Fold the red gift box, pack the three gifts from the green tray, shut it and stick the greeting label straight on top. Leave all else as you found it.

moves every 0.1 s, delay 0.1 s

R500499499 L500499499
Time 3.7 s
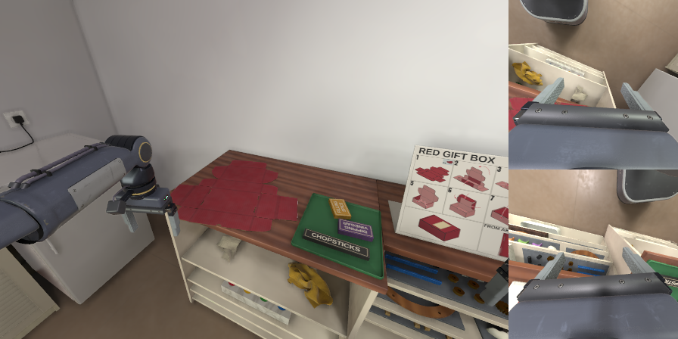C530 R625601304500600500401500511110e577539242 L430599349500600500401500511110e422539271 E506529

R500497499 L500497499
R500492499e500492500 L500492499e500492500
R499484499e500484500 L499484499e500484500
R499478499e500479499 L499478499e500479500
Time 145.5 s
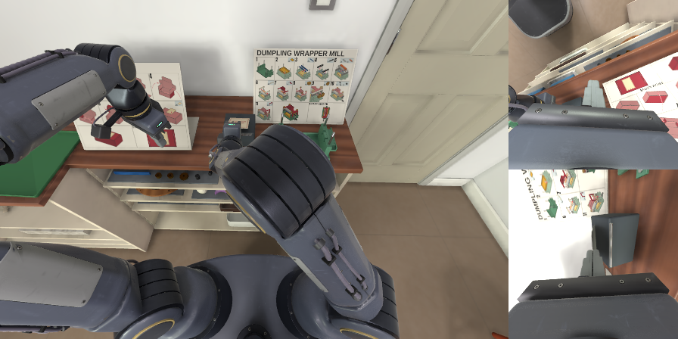C555 R481618384504534594499594466000e503542281 L433602347500599514414493551000e425529263 E500555

R500485479
R500488474
R500490472
R500490472
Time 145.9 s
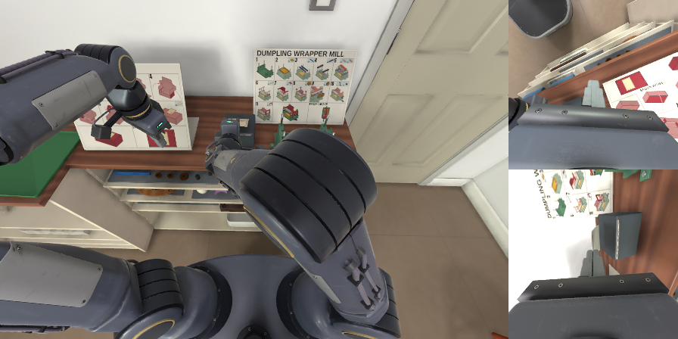C555 R481612377504534594499594466000e508537274 L432602347500599514414493551000e425529263 E500555

R500491473
R500491474
R500494483
hold
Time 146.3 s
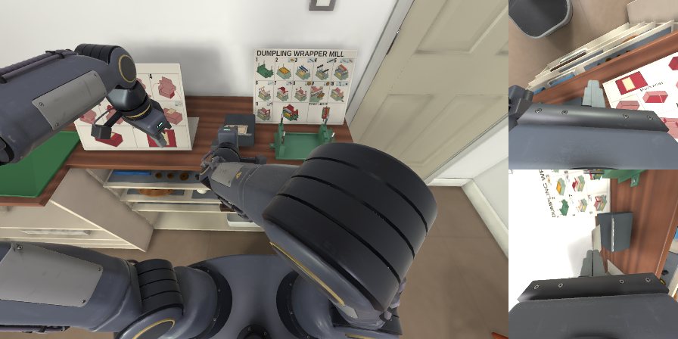C555 R480608366504534594499594466000e513533266 L432602347500599514414493551000e425529263 E500555

hold
hold
hold
hold
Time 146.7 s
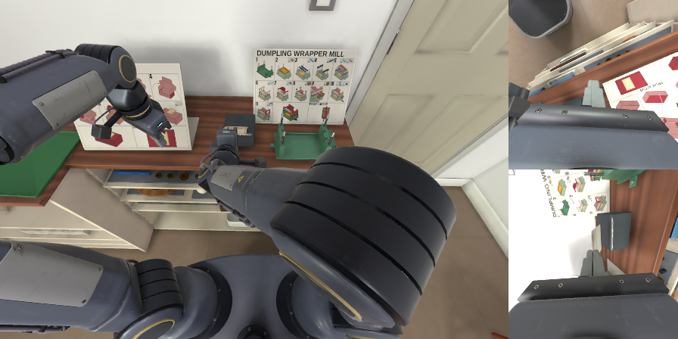C555 R480607364504534594499594466000e514533265 L432602348500599514414493551000e425529263 E500555

hold
hold
R502499499
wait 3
B500501500
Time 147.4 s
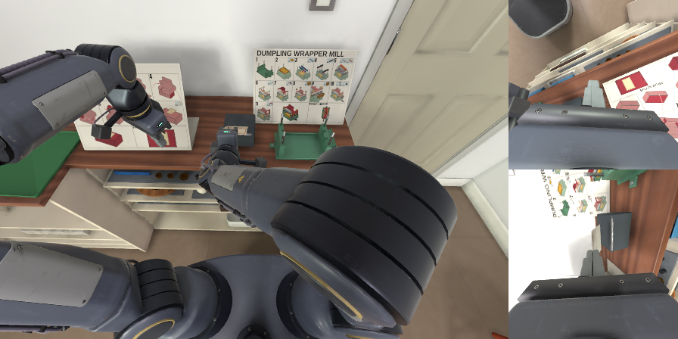C555 R481607364504534594499594466000e514533266 L432602347500599514414493551000e425529263 E500555

B500504500
B501509501
B501514502
R499500499 B501518502
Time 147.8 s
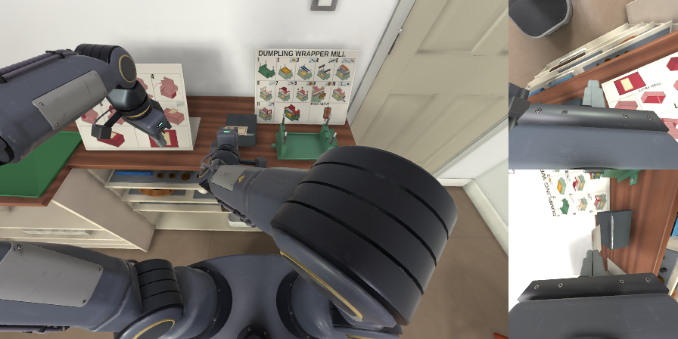C555 R480607364504534594499594466000e513533265 L432602347500599514414493551000e425529263 E500555

B501523502
B502527503
B502531504
B502535504
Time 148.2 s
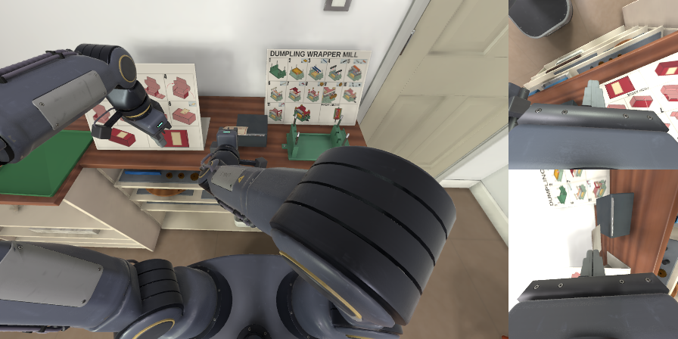C555 R480608364504534594499594466000e513533265 L432602347500599514414493551000e425529263 E500555

B502540504
B503544504
B503548505
B503552506
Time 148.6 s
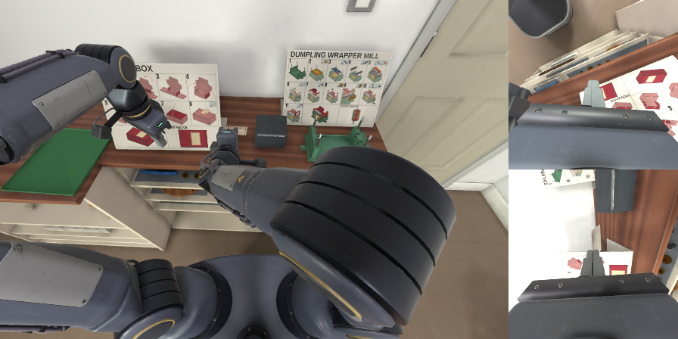C555 R480607364504534594499594466000e516533265 L432602348500599514414493551000e427529263 E500555

B503555506
B503557506
B503560506
B504564507
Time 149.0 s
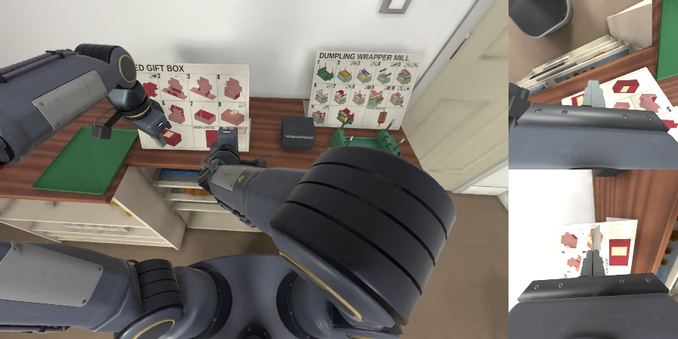C555 R480608364504534594499594466000e517533265 L432602347500599514414493551000e428529263 E500555

B504567507
B504570507
B503570507
B504573508
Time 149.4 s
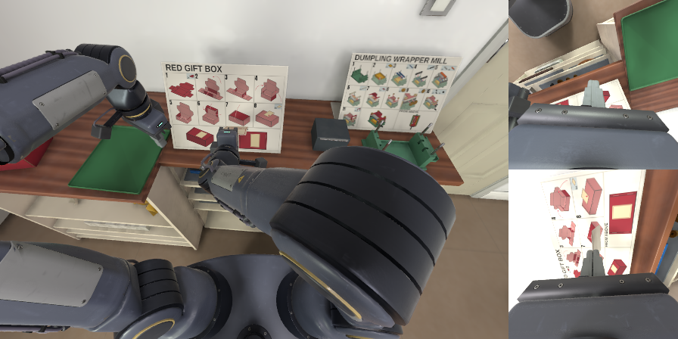C555 R480607364504534594499594466000e513533265 L432602347500599514414493551000e424529263 E500555

B504574508
B504575508
B504575508
B505577508
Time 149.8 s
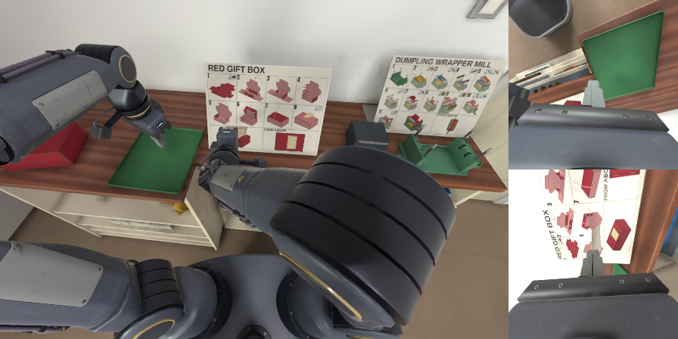C555 R480607364504534594499594466000e513533266 L432602347500599514414493551000e424529263 E500555

B504576508
B504578509
B504576508
B504575508
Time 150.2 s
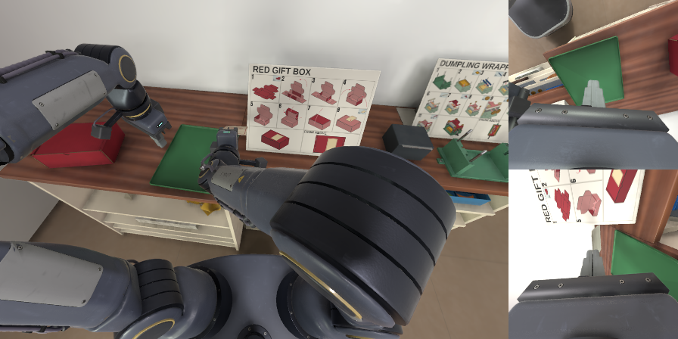C555 R480607364504534594499594466000e514533266 L433602347500599514414493551000e425529263 E500555

B504575508
B504574508
B504573508
B504572508
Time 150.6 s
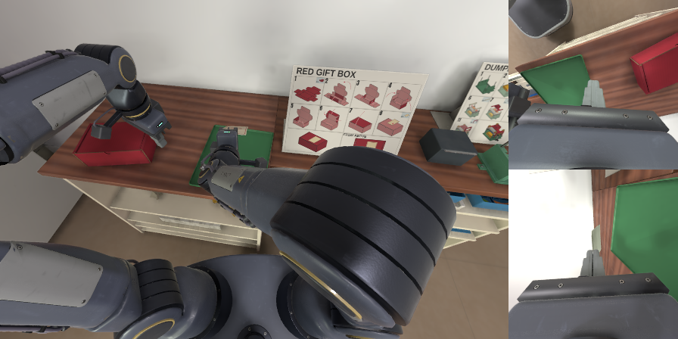C555 R480608364504534594499594466000e518533265 L433602347500599514414493551000e429529263 E500555

B504570507
B504566507
B504565507
B504562507
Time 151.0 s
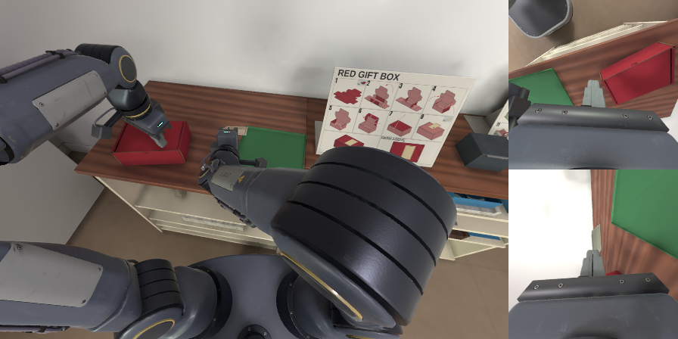C555 R481608364504534594499594466000e514533265 L433602347500599514414493551000e425529263 E500555

B503560506
B503557506
B503552505
B503549505
